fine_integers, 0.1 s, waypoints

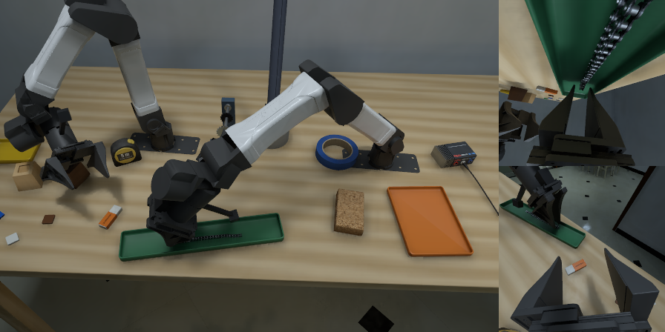R 307 -376 123, 67 57 -48, 73 -62 28, 75. L 375 -191 26, 17 -64 -75, 97 26 -1, 24. Camera 787 23 729, -67 -7 -74, -11 99 0
30681,-37551,12262,-22104,-12624,-14862,7500,37546,-19148,2622,15259,19924,-5836,2414

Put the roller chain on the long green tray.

30679,-37560,12263,-22107,-12621,-14863,7500,37546,-19149,5622,15316,20007,-5870,5437
